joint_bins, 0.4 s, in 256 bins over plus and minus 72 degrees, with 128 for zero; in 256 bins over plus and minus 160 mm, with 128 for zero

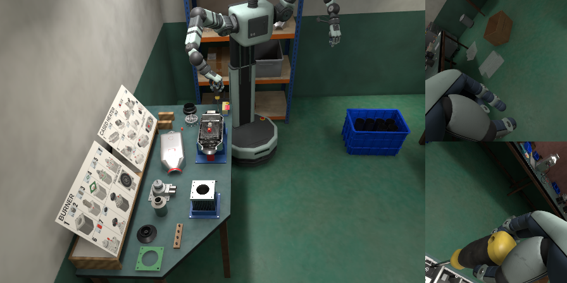R joints 145 43 -18 74 -28 -52 -72, 516 -456 1116, 5 -4 -100, 62 78 0, 23, tips 12 20 105, 20 58 106, 5 52 104, -8 36 47. L joints 170 20 -24 121 -13 -16 -42, 454 329 1151, -1 1 -100, -95 30 1, 5, tips 13 -26 104, 13 -52 106, 5 -36 63, -9 -34 56. Torso joints 821. Base. Camera 1854 -951 2060, -70 23 -68, 38 92 -7

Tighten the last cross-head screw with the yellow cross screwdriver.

119 132 137 115 121 112 121 23 128 128 128 128 128 128 128 128 128 128 128 128 128 128 128 128 128 128 128 17 128 128 128 128 128 128 128 128 128 128 128 128 128 128 128 128
